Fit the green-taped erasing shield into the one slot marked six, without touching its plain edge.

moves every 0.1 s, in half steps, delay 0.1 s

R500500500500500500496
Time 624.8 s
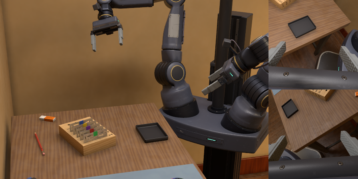C523 R473642705508568427406529517110e546597751 L565649615431567529534494594110e658598655

R502500494496502500500
R502498486490504502488
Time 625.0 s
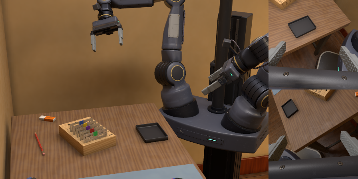C523 R473642704507567426406529517110e547597751 L564649615431567529534494594110e658598655

R502498478484508504500
R502498470478510504479
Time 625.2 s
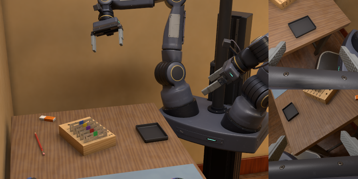C523 R473642702504563422406528518098e548598752 L564649615431567529534494594110e658598655

R504498462474514502500
R504498456472516502491
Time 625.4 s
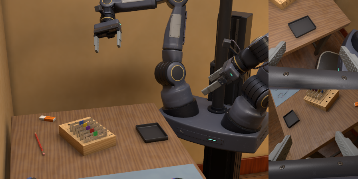C523 R473641697500555417406529519089e550599753 L564649615431567529534494594110e658598655

R503498448470518502500
R503498446470518502491
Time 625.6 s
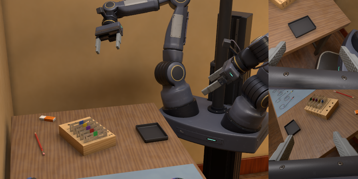C523 R473641692494546411408531522080e553600755 L565649615431567529534494594110e658598655

R503498440470520500500
R505500436472522498491
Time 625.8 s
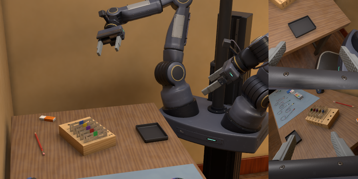C523 R474641685487535407409533525071e555601757 L565649615431567529534494594110e658598655

R507504424474524496500
R507506412480524496491
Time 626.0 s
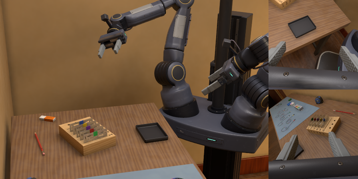C523 R474642677479526406412537530062e556602759 L565649615431567529534494594110e658598655

R507510404488522496500
R509514400498518496491
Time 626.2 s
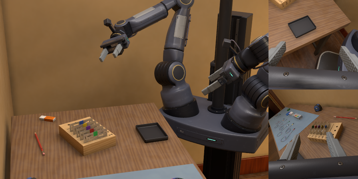C523 R475643666472522407416541535053e554603760 L565649615431567529534494594110e658598655

R509518402506516496500
R511520402514514498491
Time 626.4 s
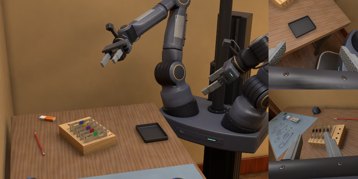C523 R476645655466524409419541541044e548601759 L565649615431567529534494594110e658598655

R511522406520512498500
R509522408522510498500e416484459
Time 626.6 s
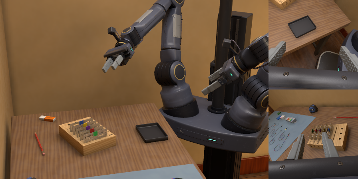C523 R477648645463531413421539548034e540599756 L565649615431567529534494594110e658598655

R507520406526510498490e399488449
R507522408530510498500e405486427
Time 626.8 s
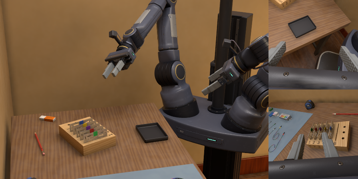C523 R477650635459540418424535554024e529598751 L565649615431567529534494594110e658598655

R509528410532510498491
R505526416532512498500
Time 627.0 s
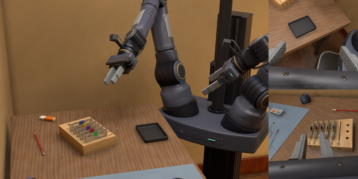C523 R478653625457550425426528561015e520596741 L564649615431567529534494594110e658597655

R503528418532514496500 L502498502
R501530426532514494500
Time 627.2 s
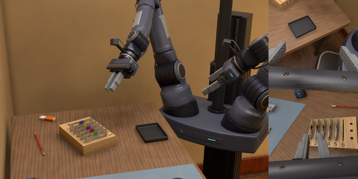C523 R478657616454560434430521568015e514596728 L565649615431567529534494594110e658597655

R499532432532512494500
R497534438532512494500
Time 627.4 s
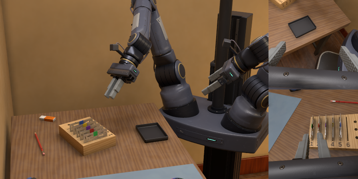C523 R478660608453569445434514574015e509597716 L565649615431567529534494594110e658597655

R493534448528514494497
R490532464524512494500
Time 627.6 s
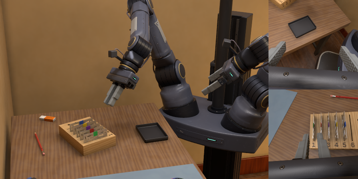C523 R478665602453576455438507578015e506600704 L565649615431567529534494594110e658597655

R490526480518510496500
R492518488512508498500
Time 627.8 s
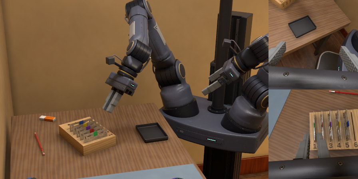C523 R477668599453580463441503581012e505602697 L565649615431567529534494594110e658598655

R496510494508504498500
R498504498
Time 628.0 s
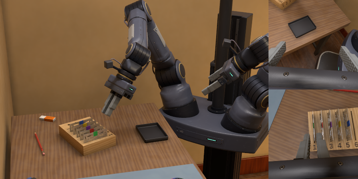C523 R476669598453582467443500582012e505603694 L565649615431567529534494594110e658598655

hold
hold
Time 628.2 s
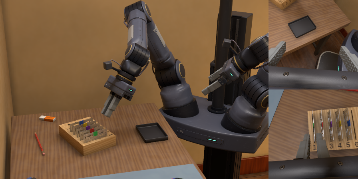C523 R476669598453582467443500582012e504604694 L565649615431567529534494594110e658598655

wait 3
R500496504
hold
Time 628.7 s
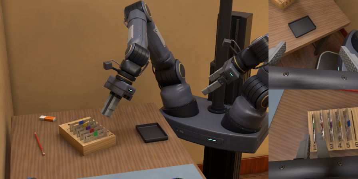C523 R476669598453582467443500582012e504603694 L565649615431567529534494594110e658598655

hold
hold
R494514496
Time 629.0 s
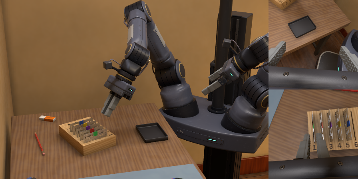C523 R476669598453582467443500582012e504603694 L565649615431567529534494594110e658598655

R484530488
R476544482
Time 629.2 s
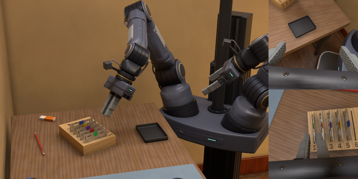C523 R475671597453582467443500582012e504605692 L565649615431567529534494594110e658598655

R474548482
R474546484
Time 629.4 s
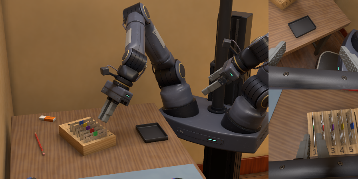C523 R472676595453582467443500582012e502607689 L565649615431567529534494594110e658598655

R480536488
R486526492
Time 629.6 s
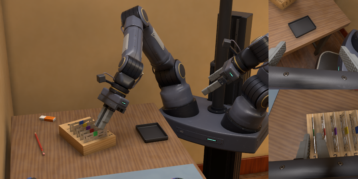C523 R469681593453582467443500582012e501609686 L565649615431567529534494594110e658598655

R490518494
hold
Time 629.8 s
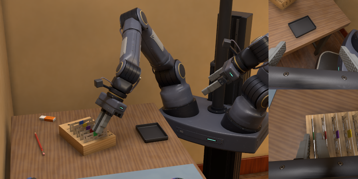C523 R468684592453582467443500582012e500610685 L565649615431567529534494594110e658598655

R500500500
hold
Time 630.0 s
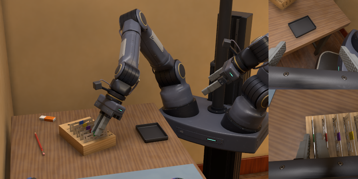C523 R467685592453582467443500582012e500610685 L565649615431567529534494594110e658598655

hold
R500500502500500500488
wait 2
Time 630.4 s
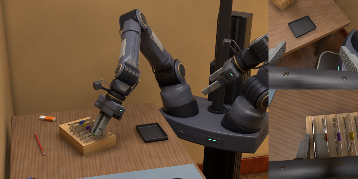C523 R467685592453582467443500582011e500610685 L565649615431567529534494594110e658598655

hold
R502492502
